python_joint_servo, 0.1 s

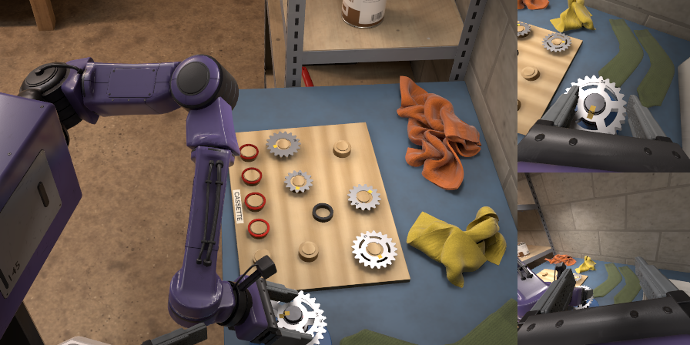R joints 132 88 56 136 -108 -11 -156, 505 -168 356, 73 68 -7, 69 -72 9, 94. L joints 109 8 62 97 27 107 89, 566 43 140, 67 38 -64, 50 -87 0, 75. Torso joints 766. Base. Camera 673 -536 1210, -18 62 -76, 96 28 0
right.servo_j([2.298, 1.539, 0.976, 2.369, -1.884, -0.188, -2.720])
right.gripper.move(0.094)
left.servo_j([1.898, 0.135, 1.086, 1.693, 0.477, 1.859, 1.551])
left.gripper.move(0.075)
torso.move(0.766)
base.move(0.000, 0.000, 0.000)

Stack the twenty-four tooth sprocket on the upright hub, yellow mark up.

right.servo_j([2.297, 1.540, 0.975, 2.368, -1.883, -0.188, -2.721])
left.servo_j([1.883, 0.130, 1.079, 1.688, 0.467, 1.854, 1.563])
left.gripper.move(0.065)
